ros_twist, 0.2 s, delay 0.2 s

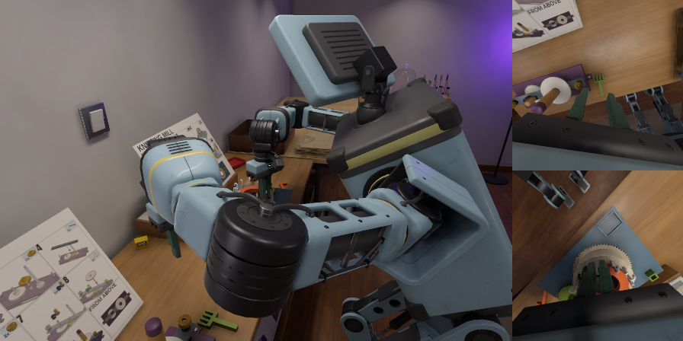R 418 -67 146, 1 1 -100, 51 86 1, 8. L 484 310 211, -1 -1 -100, -49 -87 1, 34. Base. Camera 168 761 620, 29 -86 -41, -95 -30 -4

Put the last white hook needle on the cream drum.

right_twist: {linear: {x: 0.000, y: 0.000, z: 0.000}, angular: {x: 0.00, y: 0.00, z: 0.00}}
right_gripper: {position: 0.023}
left_twist: {linear: {x: 0.000, y: 0.000, z: 0.000}, angular: {x: 0.00, y: 0.00, z: 0.00}}
left_gripper: {position: 0.034}
cmd_vel: {linear: {x: 0.000, y: 0.000}, angular: {z: 0.00}}
